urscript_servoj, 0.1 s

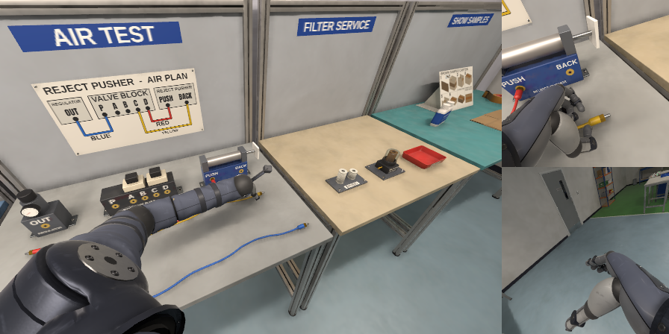R joints 22 130 17 138 83 -95 164, 383 -401 523, 80 -16 -57, -19 -98 0, 96, tips 15 -12 123, 21 106 124, 4 106 125, -13 107 122, -28 104 102. L joints 27 48 -38 88 15 -64 104, 614 409 24, 37 -20 -91, -46 -89 0, 15, tips 17 -26 107, 17 -68 108, 6 -43 74, -10 -40 66, -21 -39 60. Torso joints 781. Base. Head 37 38. Camera 119 52 645, 63 47 -62, 60 -80 0
servoj([0.3806, 2.2624, 0.2927, 2.4137, 1.4402, -1.6634, 2.8683]) # right
rq_move(0) # right
set_thumb([0.015, -0.012, 0.123]) # right
set_index([0.021, 0.106, 0.124]) # right
set_middle([0.004, 0.106, 0.125]) # right
set_ring([-0.013, 0.107, 0.122]) # right
set_little([-0.028, 0.104, 0.102]) # right
servoj([0.4778, 0.8426, -0.6564, 1.5334, 0.2573, -1.1195, 1.8070]) # left
rq_move(215) # left
set_thumb([0.017, -0.026, 0.107]) # left
set_index([0.017, -0.068, 0.108]) # left
set_middle([0.006, -0.043, 0.074]) # left
set_ring([-0.010, -0.040, 0.066]) # left
set_little([-0.021, -0.039, 0.060]) # left
set_torso([0.781])
set_base([0.000, 0.000, 0.0000])
set_head([0.6472, 0.6682])

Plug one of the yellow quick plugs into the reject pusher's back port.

servoj([0.4915, 0.8023, -0.6662, 1.4814, 0.2318, -1.1048, 1.8088]) # left
rq_move(214) # left
set_thumb([0.017, -0.025, 0.107]) # left
set_middle([0.006, -0.044, 0.073]) # left
set_little([-0.021, -0.039, 0.059]) # left
